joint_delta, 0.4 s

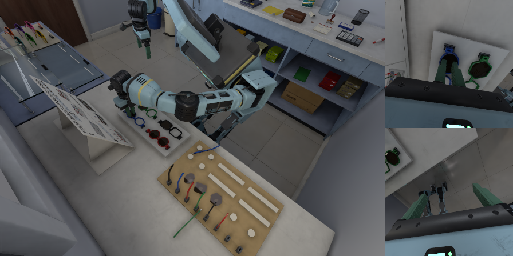R joints 22 132 40 117 134 -86 46, 401 -278 204, 0 0 -100, 0 -100 0, 110. L joints 134 -2 -92 58 -82 92 -13, 597 -41 37, 0 0 -100, -96 -29 0, 14. Torso joints 252. Base. Camera 702 662 793, -35 -49 -80, -85 52 6

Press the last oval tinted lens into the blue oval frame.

R499502501499501500500500 L542546526548519544453528 B500500500
